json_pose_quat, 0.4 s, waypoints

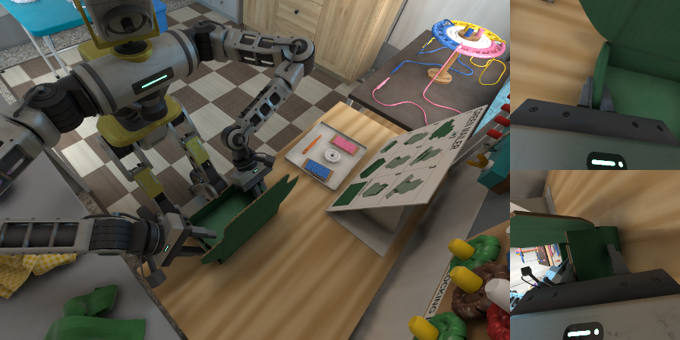R 472 -156 82, 40 63 -66, -1 -72 -70, 45. L 475 61 21, 62 -1 -78, -2 -100 0, 9. Base. Camera 676 -244 687, -36 44 -82, 72 69 6
{"right": {"position": [0.472, -0.156, 0.082], "rotation": [0.366, -0.908, 0.081, -0.188], "gripper": 0.045}, "left": {"position": [0.475, 0.061, 0.021], "rotation": [0.003, 0.944, -0.010, 0.329], "gripper": 0.009}, "base": [0.000, 0.000, 0.000]}

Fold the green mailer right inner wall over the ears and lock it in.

{"right": {"position": [0.474, -0.140, 0.066], "rotation": [0.231, -0.949, 0.061, -0.205], "gripper": 0.044}, "left": {"position": [0.476, 0.058, 0.011], "rotation": [0.005, 0.940, -0.013, 0.340], "gripper": 0.007}, "base": [0.000, 0.000, 0.001]}
